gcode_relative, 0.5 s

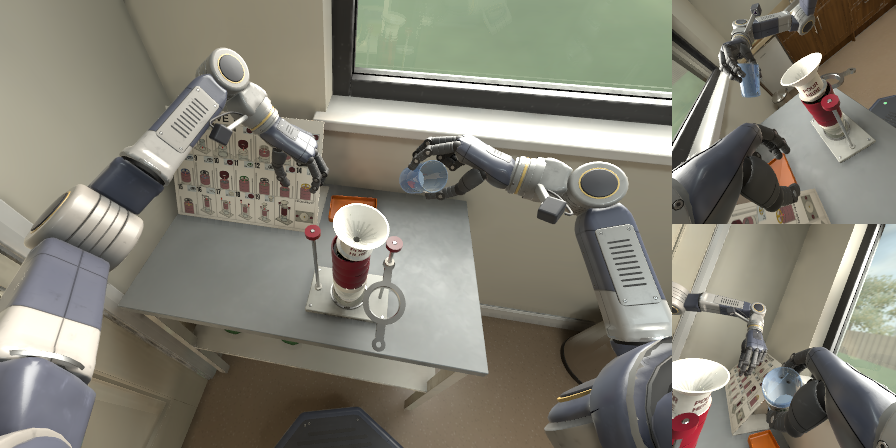R 493 -202 311, 27 68 -69, 60 44 67, 47, tips 16 14 124, 24 75 125, 5 77 126, -10 43 56, -22 42 51. L 570 28 242, 0 0 -100, 26 97 0, 44, tips 15 -18 124, 24 -77 125, 6 -76 125, -10 -40 66, -21 -39 59. Base. Head -5 52. Camera 109 -8 682, 62 -5 -79, -9 -100 0

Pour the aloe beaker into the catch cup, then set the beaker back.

T1 G91 G1 X5.6 Y-58.7 Z-76.2 A2.5 B15.2 C-12.9 S31.9
T1 M100 (thumb) -1.0 -0.1 0.1
T1 M100 (index) -1.5 0.0 0.0
T1 M100 (middle) 1.1 -0.1 -0.2
T2 G91 G1 X0.0 Y0.0 Z0.0 A0.0 B0.0 C0.0 S43.6
